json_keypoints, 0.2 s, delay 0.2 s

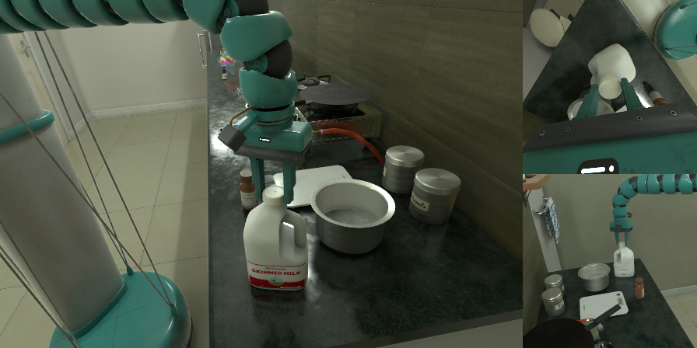R 753 -37 195, 0 0 -100, -100 -2 0, 39. Camera 928 -419 485, -39 76 -52, 91 42 -7
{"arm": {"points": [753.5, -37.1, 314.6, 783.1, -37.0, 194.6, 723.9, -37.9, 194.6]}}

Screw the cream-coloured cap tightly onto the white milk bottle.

{"arm": {"points": [749.6, -37.6, 300.4, 771.5, -54.6, 180.6, 729.6, -21.2, 180.2]}}
